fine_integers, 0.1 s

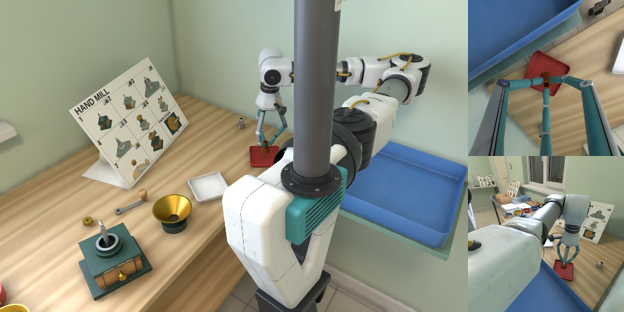R 429 -442 71, 0 0 -100, 77 63 0, 15, tips 0 -13 198, 13 8 199, -12 7 199. Base. Camera -174 364 788, 54 -58 -61, -73 -68 0
42936,-44153,7102,13435,28360,28,1515,0,-1303,19814,1272,769,19853,-1203,724,19859,0,0,0

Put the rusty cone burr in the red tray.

42868,-44102,5219,13440,28365,24,27,0,-104,19412,-796,-164,19052,877,-300,18965,17,-4,1
